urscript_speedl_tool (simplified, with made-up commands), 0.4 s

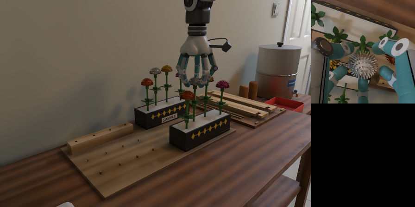R 130 213 796, 0 100 0, -100 0 -7, 55, tips 0 -36 147, 34 -11 147, 21 29 147, -21 28 147, -34 -11 147. Base. Camera 441, -1 34 94, 100 2 0

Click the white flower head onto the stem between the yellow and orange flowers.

speedl(in_tool([0.004, -0.005, -0.101, 0.00, 0.00, 0.03]), a=5)
rq_move(146)
set_thumb([0.000, -0.019, -0.001])
set_index([0.016, -0.006, -0.001])
set_middle([0.010, 0.015, 0.000])
set_ring([-0.011, 0.016, -0.002])
set_little([-0.014, -0.008, -0.001])
set_base([0.000, 0.000, 0.000])
